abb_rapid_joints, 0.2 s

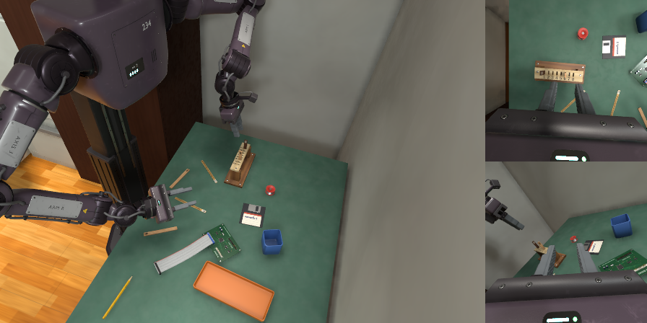R joints 10 63 -83 104 29 26 -119, 339 -101 205, 55 82 -17, 71 -57 -41, 36. L joints 71 64 -102 133 -68 -42 -17, 336 223 241, 27 6 -96, 18 -98 -1, 30. Torso joints 945. Base. Camera 730 -586 1077, -27 61 -75, 88 48 7
T_ROB_R: MoveAbsJ [9.9,63.0,-83.0,104.1,29.2,25.7,-118.6], vmax, fine, tool0;
T_ROB_R: g_MoveTo 36.0;
T_ROB_L: MoveAbsJ [70.6,64.2,-102.2,132.8,-68.2,-41.8,-16.7], vmax, fine, tool0;
T_ROB_L: g_MoveTo 30.3;
Set_torso [945.2];
Set_base [0.0,0.0,0.0];

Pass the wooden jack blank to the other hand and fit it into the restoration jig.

Stop;
